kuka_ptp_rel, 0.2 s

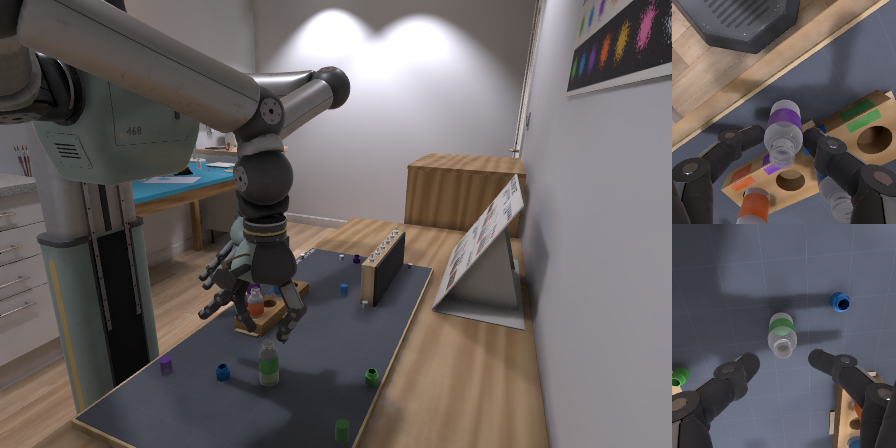R joints 108 33 -124 101 -64 13 -23, 526 -198 117, -4 1 -100, -100 1 4, 38, tips 0 -29 145, 23 99 133, 0 27 146, -23 99 133. L joints 95 13 -112 121 -68 -5 66, 354 18 73, -2 -3 -100, 64 77 -4, 28, tips 0 23 145, 23 -103 129, 0 -22 147, -23 -103 129. Torso joints 749. Base. Camera 815 -634 440, -36 89 -29, 92 38 2

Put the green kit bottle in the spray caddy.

R: GRIP(38.9)
L: PTP_REL {A1 1.78, A2 0.26, A3 1.57, A4 0.71, A5 -0.99, A6 2.33, A7 -0.79}
L: GRIP(11.5)
L: SET_thumb({thumb_x 0.0, thumb_y -7.8, thumb_z -3.6})
L: SET_index({index_x 0.0, index_y 3.7, index_z 3.0})
L: SET_middle({middle_x 0.0, middle_y 11.4, middle_z -3.6})
L: SET_ring({ring_x 0.0, ring_y 3.7, ring_z 3.0})
